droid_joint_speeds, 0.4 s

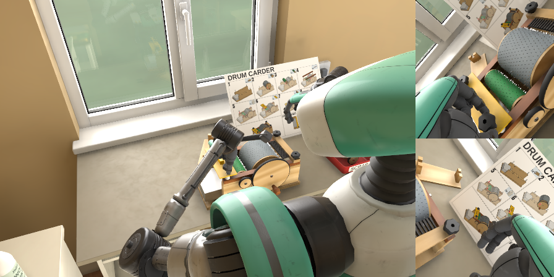R joints 74 53 -68 87 75 -59 6, 597 -236 1013, -1 0 -100, 90 44 -1, 36, tips 15 22 125, 24 72 125, 6 73 125, -10 40 66, -21 39 60. L joints 44 31 -44 118 30 -91 38, 476 73 1002, 0 3 -100, -97 26 0, 11, tips 15 -29 124, 15 -66 125, 6 -45 63, -10 -43 56, -22 -41 51. Torso joints 320. Base. Camera -215 331 1655, 77 -22 -59, -31 -95 -5

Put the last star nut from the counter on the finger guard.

[0.00, 0.00, 0.00, 0.00, 0.00, 0.00, 0.00, 0.62, 0.000, 0.000, 0.000, 0.000, 0.000, 0.000, 0.000, 0.000, 0.000, 0.000, 0.000, 0.000, 0.000, 0.000, 0.000, -0.01, 0.01, 0.00, 0.00, 0.00, 0.01, 0.00, 1.00, 0.000, 0.000, 0.000, 0.000, 0.000, 0.000, 0.000, 0.000, 0.000, 0.000, 0.000, 0.000, 0.000, 0.000, 0.000, 0.000, 0.000, 0.000, 0.000]
